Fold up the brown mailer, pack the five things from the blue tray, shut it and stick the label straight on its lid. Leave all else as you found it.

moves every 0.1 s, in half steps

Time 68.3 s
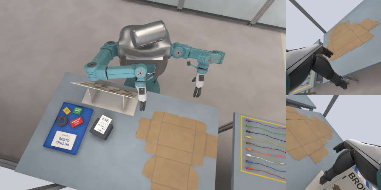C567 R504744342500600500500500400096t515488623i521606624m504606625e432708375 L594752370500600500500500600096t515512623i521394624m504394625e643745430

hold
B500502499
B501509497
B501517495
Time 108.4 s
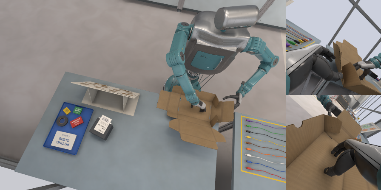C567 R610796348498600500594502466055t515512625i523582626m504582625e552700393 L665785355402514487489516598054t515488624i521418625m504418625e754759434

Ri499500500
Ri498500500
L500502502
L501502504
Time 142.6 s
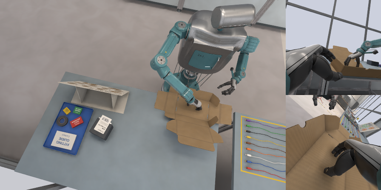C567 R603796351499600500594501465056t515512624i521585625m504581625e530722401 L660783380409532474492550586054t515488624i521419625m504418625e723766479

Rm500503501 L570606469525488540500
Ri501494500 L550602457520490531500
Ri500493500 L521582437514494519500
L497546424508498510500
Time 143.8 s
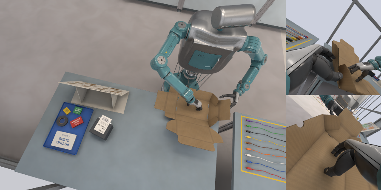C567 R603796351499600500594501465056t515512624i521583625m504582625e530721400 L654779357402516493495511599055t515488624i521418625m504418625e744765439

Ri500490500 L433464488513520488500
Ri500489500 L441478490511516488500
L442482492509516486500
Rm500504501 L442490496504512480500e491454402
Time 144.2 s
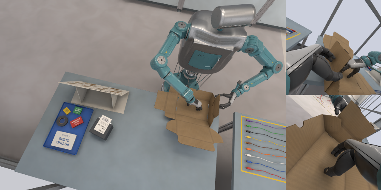C567 R603796351499600500594501465055t515512624i522581626m504582625e530721400 L641774355403525508508502600055t515488624i521418625m504418625e749751413

L441498500501510476500e480470418
Rm500504501 L444500503499510473500e473484431
Ri500493499 L484500499500504492500e491496482
L530500494501498515500t501496500e514512540
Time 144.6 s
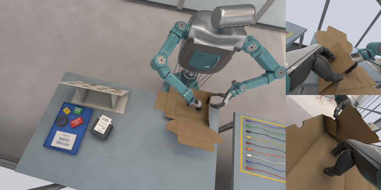C567 R603796351499600500594500465055t515512624i522580626m504582625e530721400 L633774356408538512513500599058t514492624i521418625m504419625e746748401

Rm500503501 L554504495501494523500t502495500i500502500
Ri499496500 L560510498498490522500t501492500i500505500m500502500
Ri499497500 L559514500494488519500t500493500
Ri499498500 L566524505491482516500i500504500m500503500
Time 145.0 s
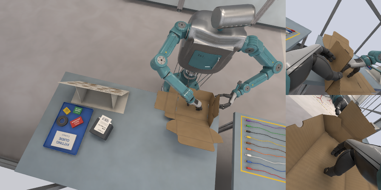C567 R603796351499600500594501465054t515511624i521578625m504583625e530721400 L644774355403523506507503600050t515485624i521421625m504420625e750754418

Ri499499501 L577540512485476513500t500498500i500499500m501500500
Rm501502502 L578550516482476511500t500504500i500496500m500498500
Ri499500501 L567552514484478507500t500505500
Ri500501500m501501501 L543540509489484504500
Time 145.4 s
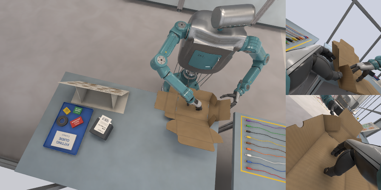C567 R603796351499600500594501465054t515511624i521578626m504583626e530721401 L659782358402515488491515598052t515486624i521419625m504419625e743766444

L520520504
Ri500502500m501500501
Ri499503500m501500501
hold
Ri499504500m501499501
Ri499504500
Ri499505500 L498504500
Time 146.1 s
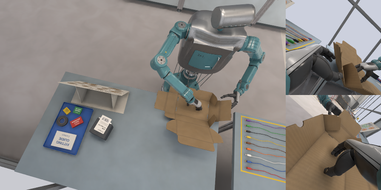C567 R603796351499600500594501465055t515511624i521579625m504584625e530721401 L661785358402514485487517598054t515488624i521419625m504418625e740768449

Rm501498501
Ri500505500
Ri500505500 L498500498
Rm501497501
L503500507
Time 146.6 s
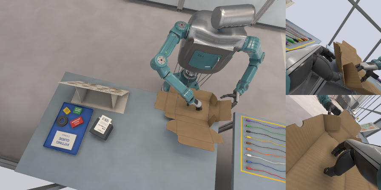C567 R603796351499600499594501465056t515511624i521582625m505583625e530721401 L661785358402514485487517598054t515488624i521419625m504418625e740768449

Ri501504500 L521500537
Rm500497501 L535494560498504498500
Rm500496501 L524466554490514488500
L504434529480526478500
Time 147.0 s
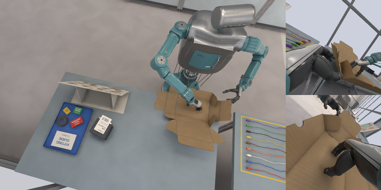C567 R603796351499600499594501465057t515511624i521584625m504583625e530721400 L666780369402520490495522597054t515488624i521419625m504418625e744760456

Ri500501501 L488418510475534470500
R493510507 L478418500476536469500
R489476506i500500501 L469428492476536469500
R482438507506504501500m500495501 L462442488476536469500
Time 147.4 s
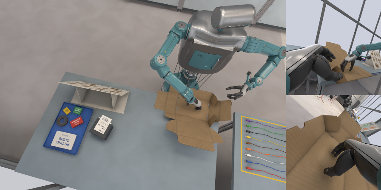C567 R602793352498600501594503465055t515511624i521584626m505580626e529720401 L661765369410542510527536589054t515488624i521419625m504418625e758741439

R471414504507516487500i500498500m500499500e460460527 L452458484475536470500
R458426508510526480500i500498499m499502499 L451474482477532473500
R464458505510524482500 L462486486484522480500e492458421
R479484502506514489500 L479496492490512490500e492478458
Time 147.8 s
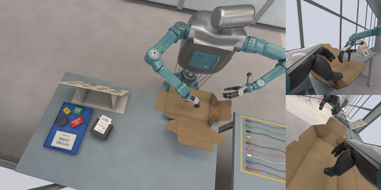C567 R595780353510599506587494451055t515511624i521582625m504581625e520714408 L652761367422559520551541576054t515488624i521419625m504418625e759727416

R489496502506510493500m500501500 L491500494493508494500e495486474
R489496502504510493500 L491500494495506495500e494492478
R487496502504508493500 L487498493495506493500
R487498503503508495500 L485498495495508493500
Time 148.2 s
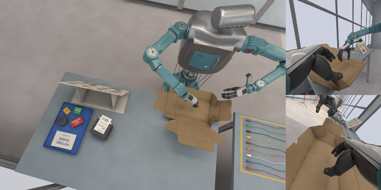C567 R593779353516598508583491445055t515511624i521582625m504582625e517715410 L651761366426564521556542571054t515488624i521419625m504418625e758725411

R487498502503508495500 L487498495493508493500
R489498502504508493500 L487498495495508495500
R487496502504510493500 L485498493495508493500
R476494505507518487500 L473496490488516487500
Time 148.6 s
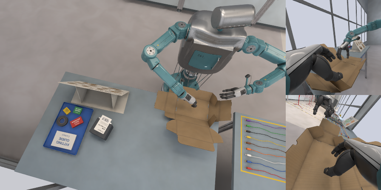C567 R590778354521597509579489439055t515511624i521582625m504582625e514716413 L648761364431568523563541566054t515488624i521419625m504418625e756728408

R462492507510528480500 L460496484482524480500
R454492507513532476500 L453498480480526476500e459528432
R454494505513532476500 L453498480480524476500e452498423
R458496508513530476500 L455498483480524476500e456478426
